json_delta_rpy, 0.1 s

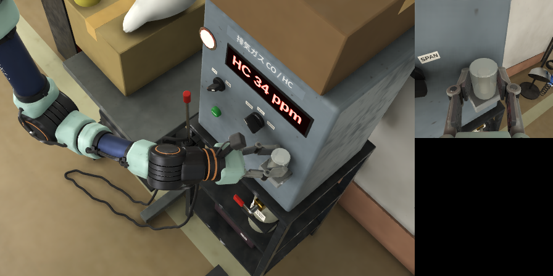R 315 -444 904, 85 -47 -24, -48 -88 0, 38. Base. Camera -128 -679 1794, 36 35 -86, 76 -65 5

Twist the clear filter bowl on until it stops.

{"arm": {"grip": 0.56}}
